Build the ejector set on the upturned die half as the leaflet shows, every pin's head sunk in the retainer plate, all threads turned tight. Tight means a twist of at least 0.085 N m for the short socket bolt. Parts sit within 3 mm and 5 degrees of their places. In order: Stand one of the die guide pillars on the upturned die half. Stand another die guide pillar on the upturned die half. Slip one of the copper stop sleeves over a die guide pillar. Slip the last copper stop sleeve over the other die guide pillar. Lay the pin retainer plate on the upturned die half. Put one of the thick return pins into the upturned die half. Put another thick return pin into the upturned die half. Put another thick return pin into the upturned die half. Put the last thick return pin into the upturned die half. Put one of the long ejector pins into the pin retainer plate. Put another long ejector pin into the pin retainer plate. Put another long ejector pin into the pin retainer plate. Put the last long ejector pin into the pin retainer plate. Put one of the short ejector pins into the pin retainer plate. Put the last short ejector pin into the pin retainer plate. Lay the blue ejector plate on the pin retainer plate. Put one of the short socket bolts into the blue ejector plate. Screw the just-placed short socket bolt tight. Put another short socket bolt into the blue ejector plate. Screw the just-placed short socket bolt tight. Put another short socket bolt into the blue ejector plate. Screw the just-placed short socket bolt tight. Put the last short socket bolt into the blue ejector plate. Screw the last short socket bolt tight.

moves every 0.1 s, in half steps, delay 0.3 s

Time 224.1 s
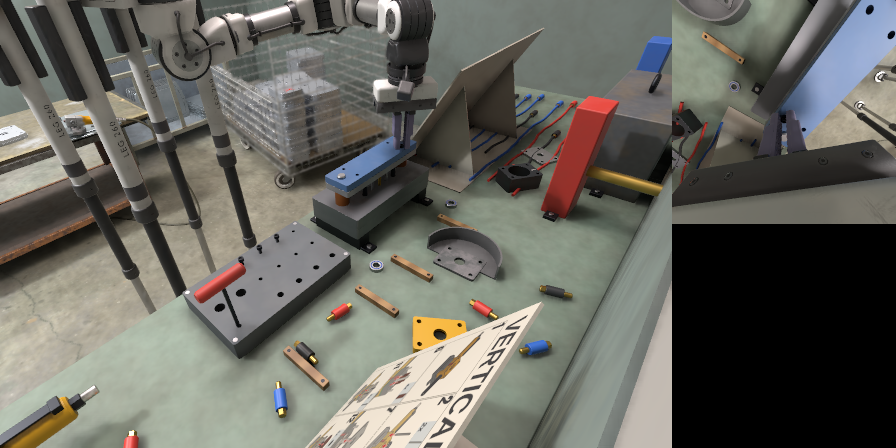C538 R528590425500600501402500520009e492538507

R499500502500538500500
R499500502500538500500e503512497
R499500502500542500500
R499500502500568500500
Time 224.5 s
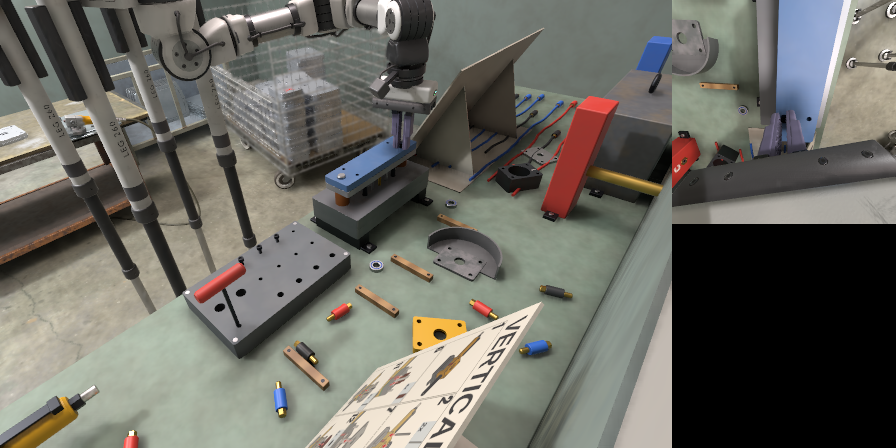C538 R528590425500600501415500553009e492539507

R500500503500590500500
R500500500500472500500
hold
hold
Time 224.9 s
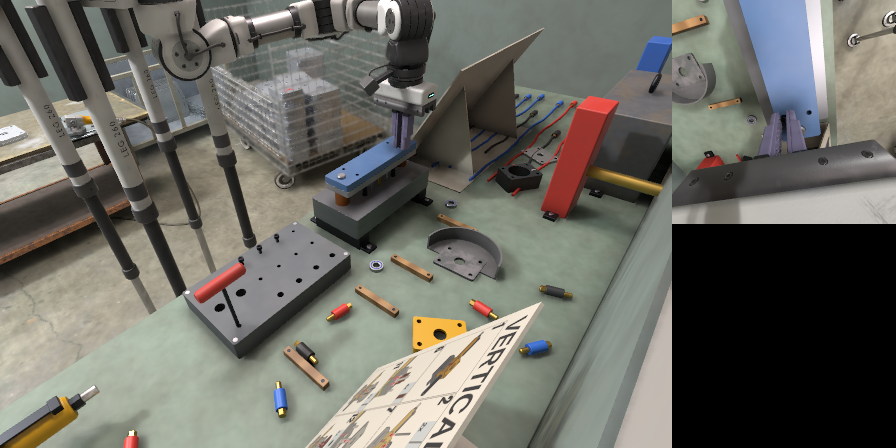C538 R528590425500600501439499580009e492541507

hold
hold
R500500500500500500510
R500500500500500500507
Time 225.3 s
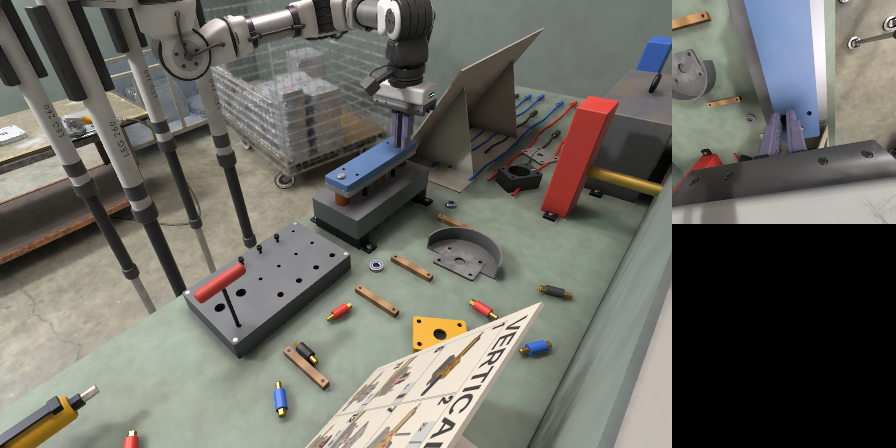C538 R528590425500600501424500565008e492540507

hold
hold
hold
hold
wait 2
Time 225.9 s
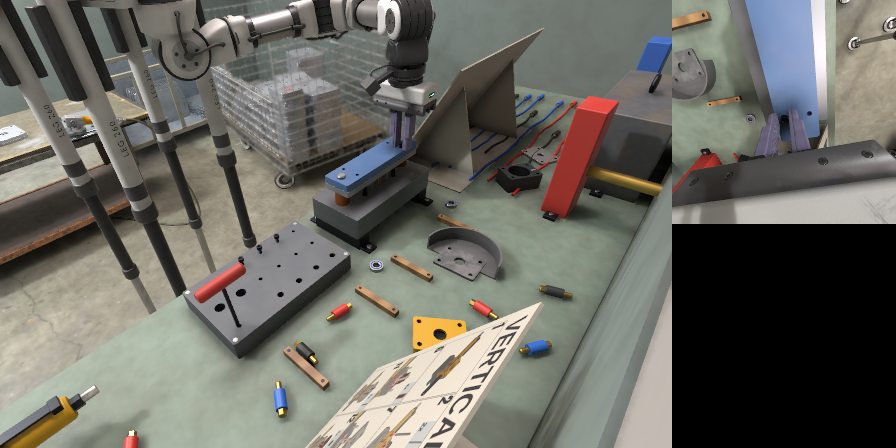C538 R528590425500600501424500565015e492540507

R498486499
R493472496500500500506
R468468478500498500500
R444474461500494500500
R434486454500484500500
R435498456500472500500
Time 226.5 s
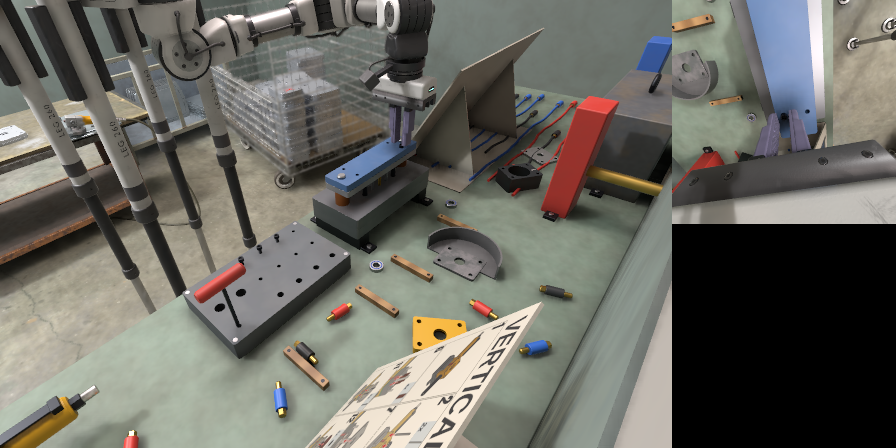C538 R524586422500600501424500564015e492538506

R426508451500466500500
R413510439500468500500e517496459
R404512434500470500500e520498446
R404512434499470502500
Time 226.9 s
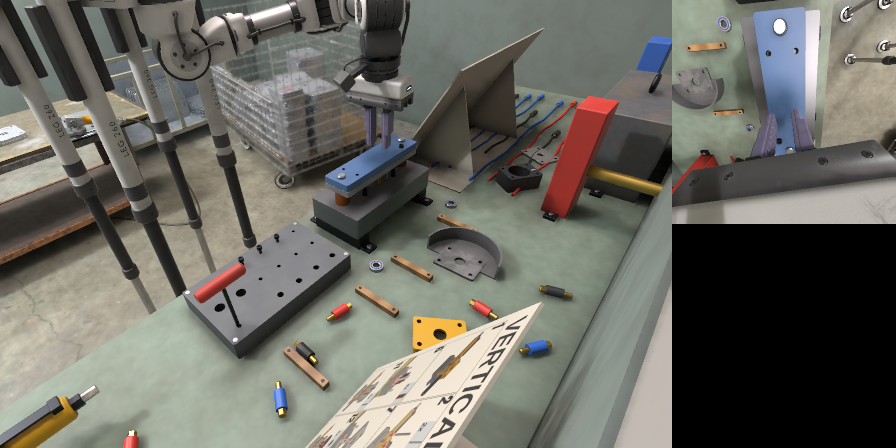C538 R512585414501600501414500551021e494535501

R413512439499466502500
R419512444500462500500
R428514449500460500500
R431516452500462500500
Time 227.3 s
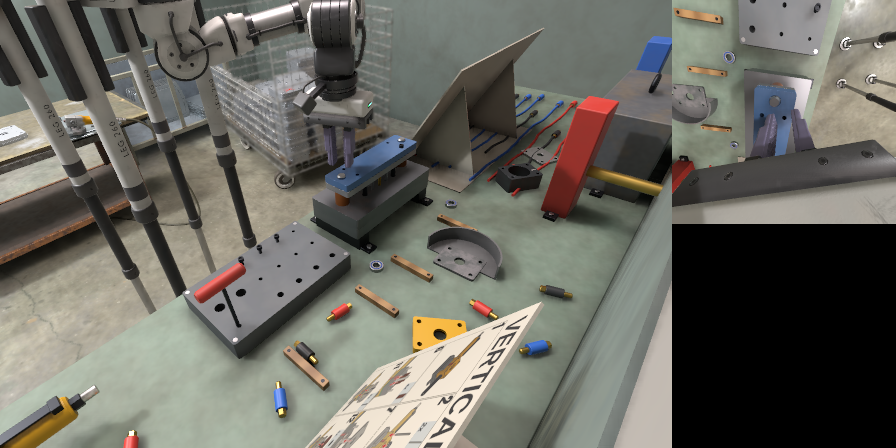C538 R491588399501600501404501528021e498534490

R428526449499472502500
R425536447499484502500
R431554452
R443564462
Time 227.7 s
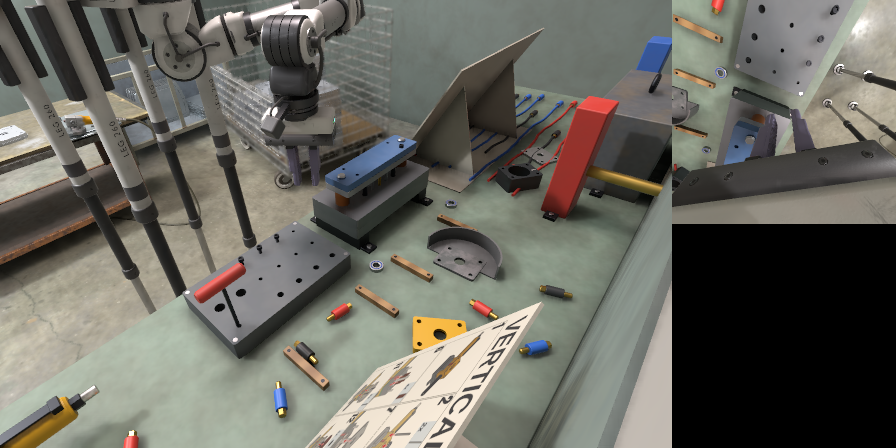C538 R476592388501600501400501505021e500532476

R465558476
R485542490500500500500
R498522499
hold
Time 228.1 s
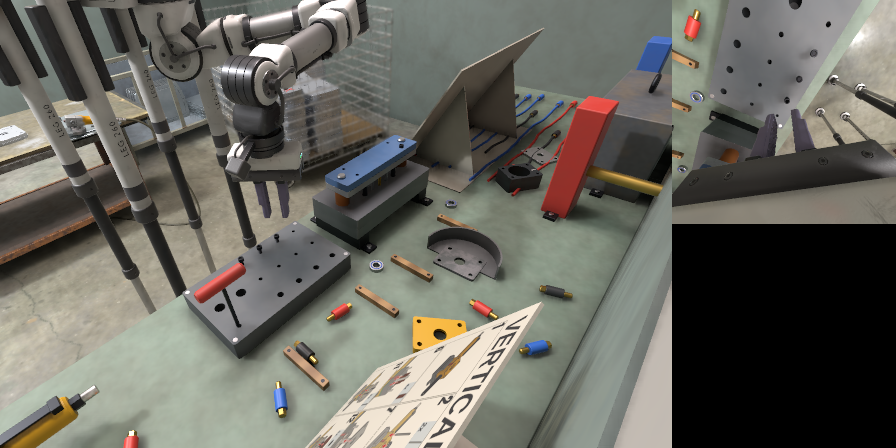C538 R467603382501600501400501504021e501536464

hold
hold
R500512500
R498526499
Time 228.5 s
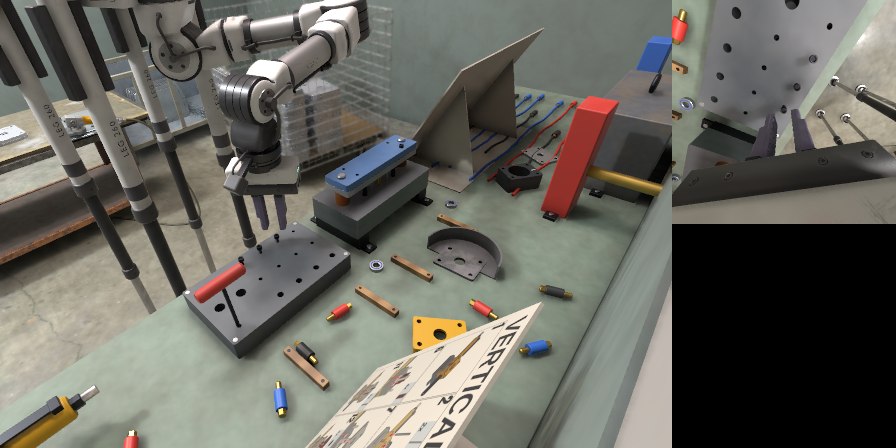C538 R466605382501600501400501504021e501537463

R498532499
R501526498
R500516500
hold
hold
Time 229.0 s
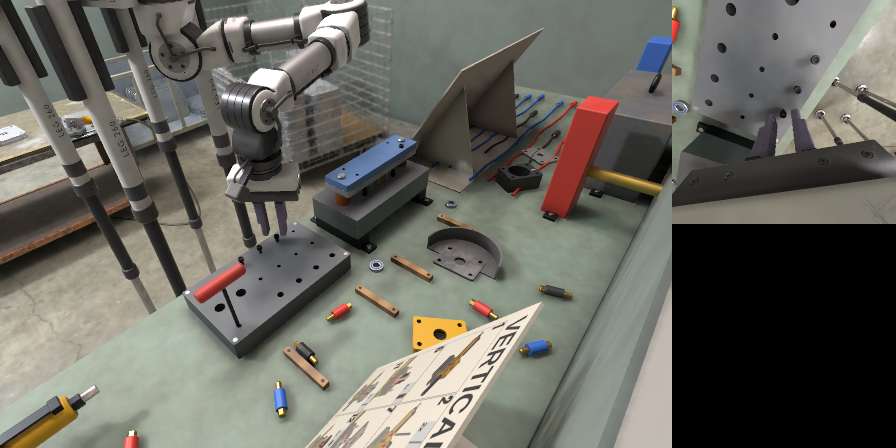C538 R466610381501600501400501504021e502540463

R500500500499500502479
hold
R502500501500500500500
hold
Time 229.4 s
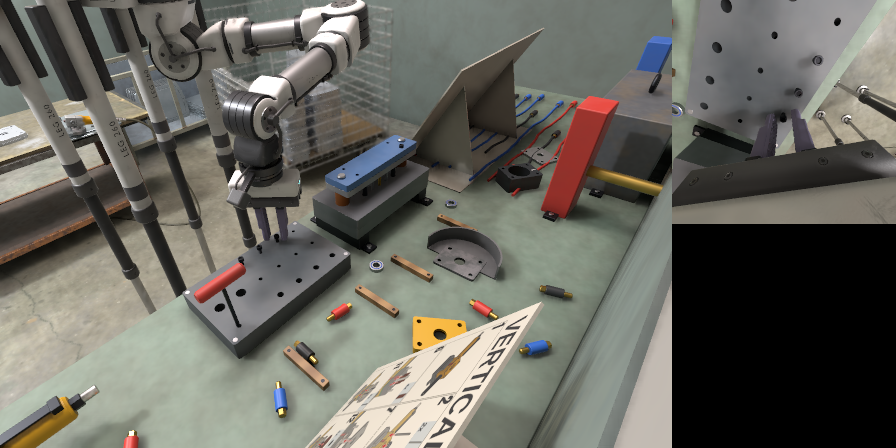C538 R466612381501600501400501504021e502540463

hold
hold
hold
hold
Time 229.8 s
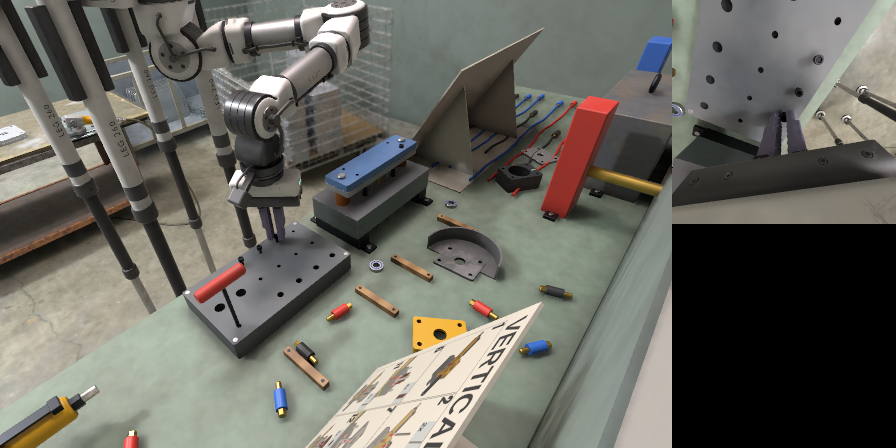C538 R466611382501600501400501504009e502540463

R500488500e500500503
R500470500e500496506
R503444503e498476509
R509422508e496460515
R523410522
R538410535
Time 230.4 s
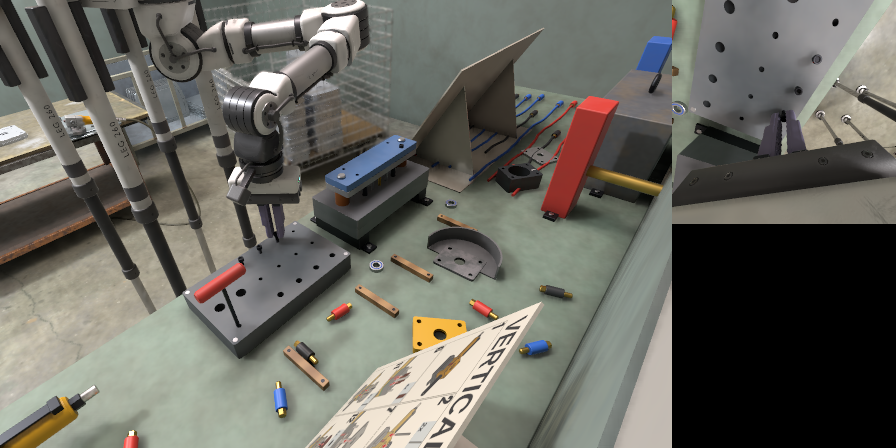C538 R466608382501600501400501504009e502539464

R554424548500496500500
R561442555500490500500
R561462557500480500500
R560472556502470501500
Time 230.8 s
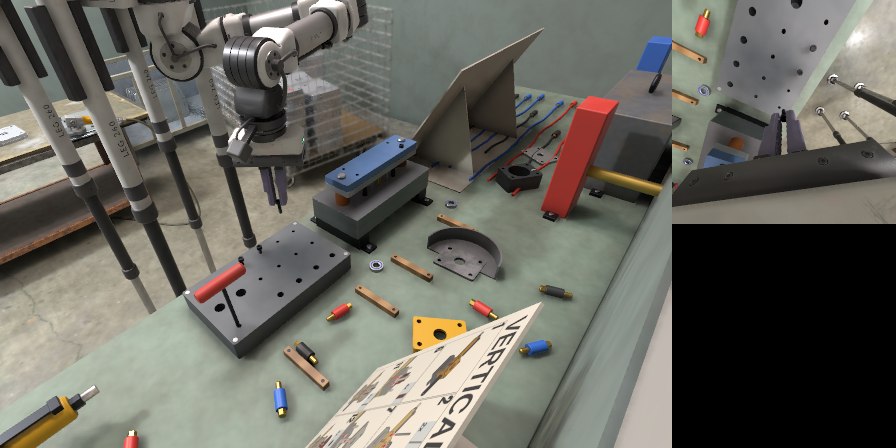C538 R472590387501600501400501504009e500530474

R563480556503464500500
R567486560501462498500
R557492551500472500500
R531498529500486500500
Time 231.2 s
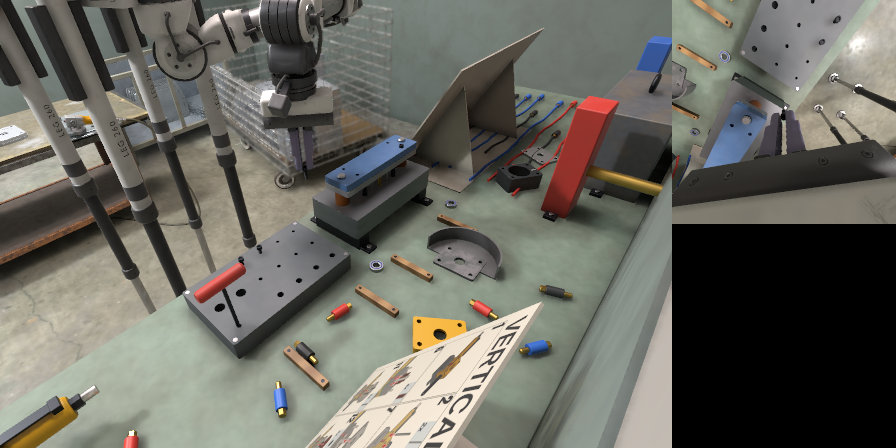C538 R486581400500600501401500484000e497527489

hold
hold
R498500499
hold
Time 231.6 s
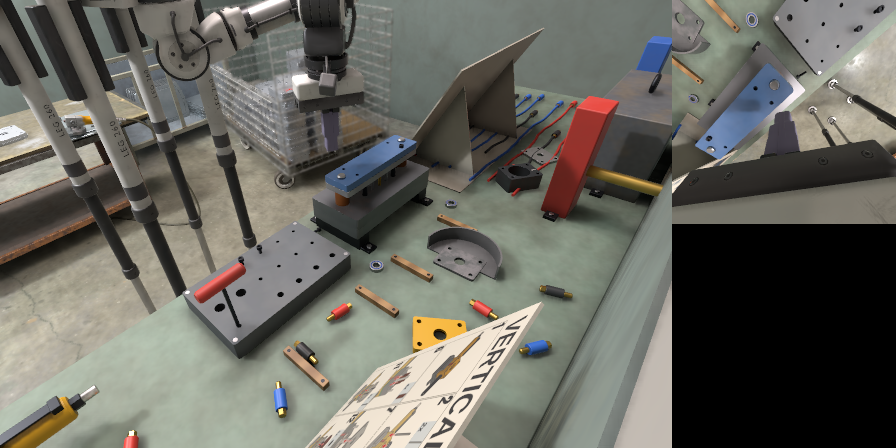C538 R493581407500600501404500472000e494527496

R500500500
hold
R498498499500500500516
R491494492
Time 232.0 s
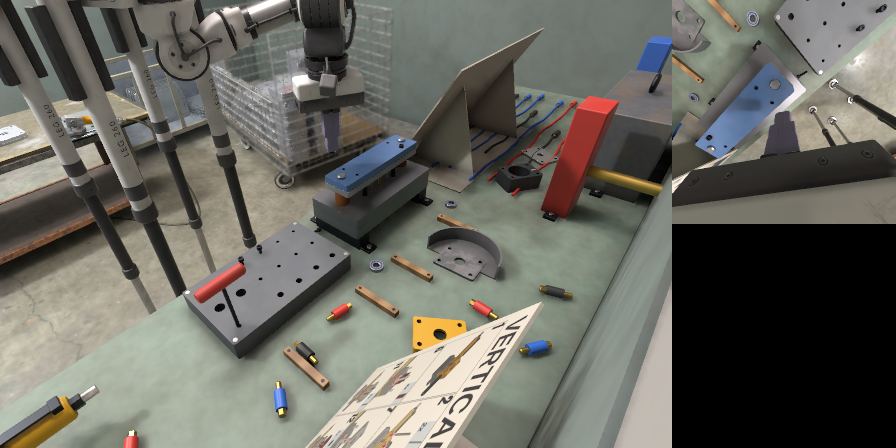C538 R493581407500600501404501472000e495527496

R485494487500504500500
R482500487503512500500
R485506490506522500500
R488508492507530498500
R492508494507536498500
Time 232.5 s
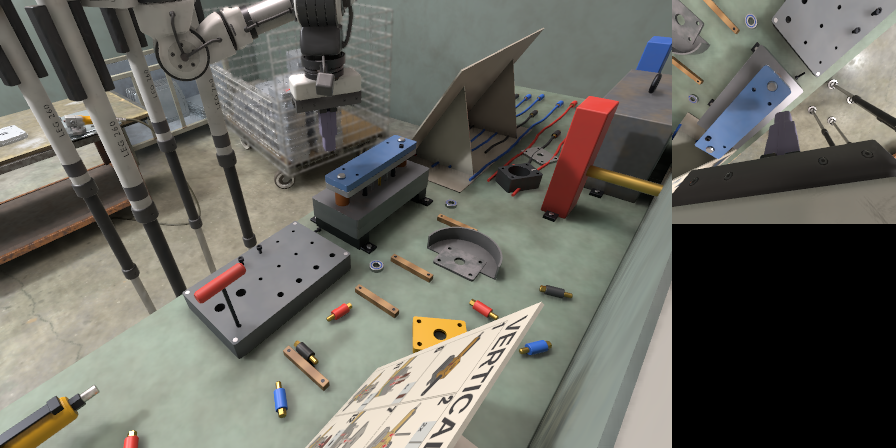C538 R491580405500600502403501475012e495526494

R494508495507538498500
R492508494507536498500
R487512491507536498500
R483514489508536499500
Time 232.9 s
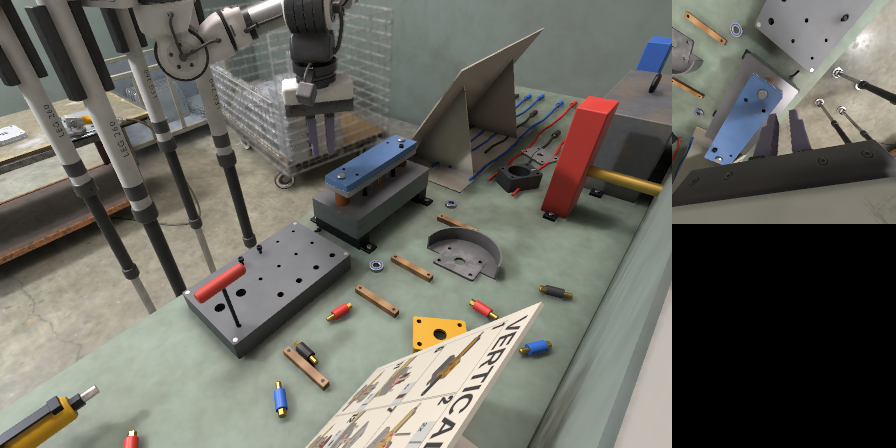C538 R489581403502600506400503495016e497527489

R483516489508536499500
R486514488507536498500
R488512490507536498500
R491512492507536498500
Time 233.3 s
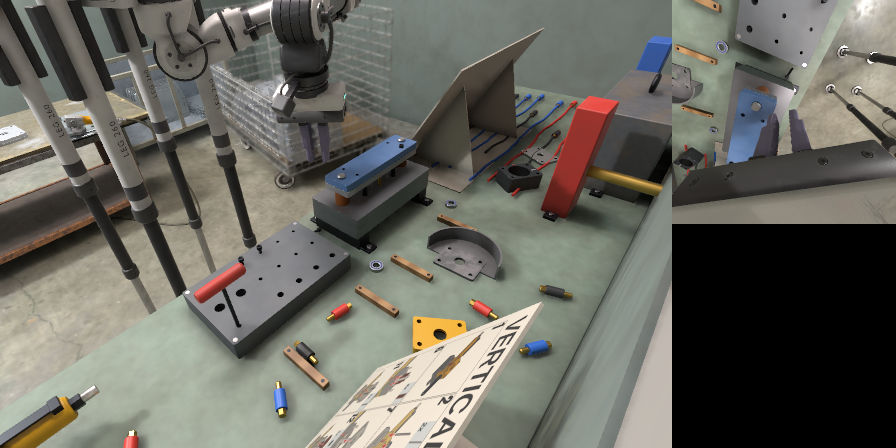C538 R486584401506599511403503524016e498527484

R491512492507536498500
R491512492507536498500
R492512494507536498500
R491518492507534498500
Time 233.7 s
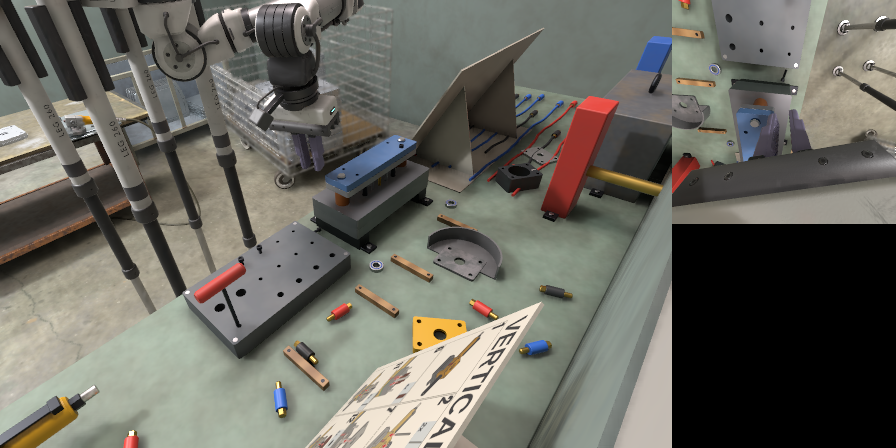C538 R484586399509599514411502545016e499528479

R486528488507530498500
R482544484506524500500
R480564483
R483572486
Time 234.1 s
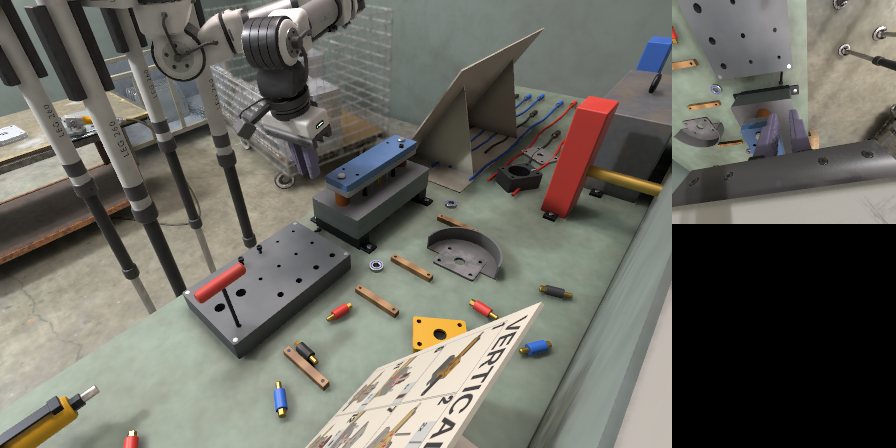C538 R482589398514598516425500566016e500529474

R491558492
R497536497
R500516500
hold
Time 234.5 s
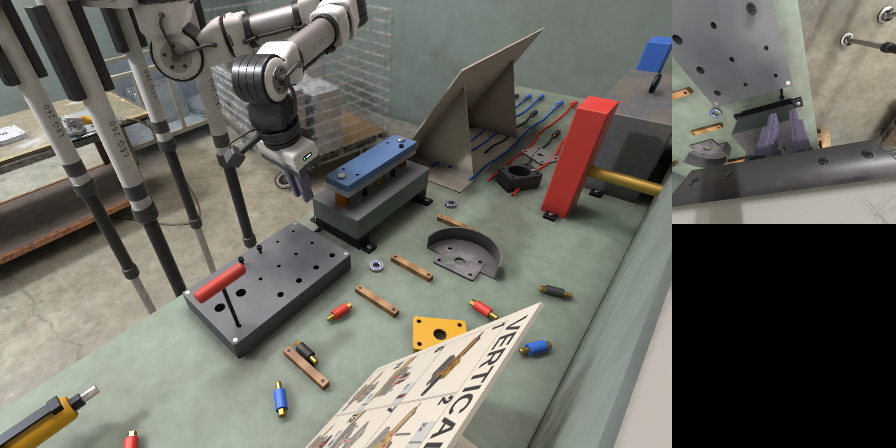C538 R479602395516597517430499572016e501534469

hold
R502510501e502512501
R504520501
R507524501
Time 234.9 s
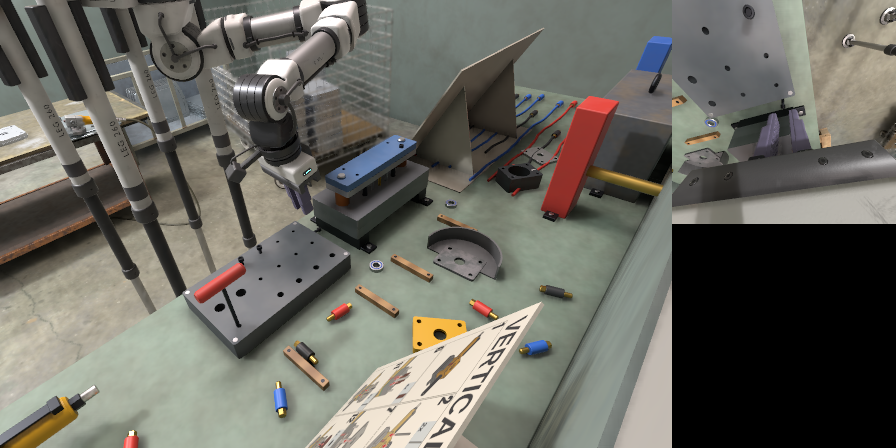C538 R479605395516597516430499572016e501535469

R506522500
R505526504
R506536505
R508538506
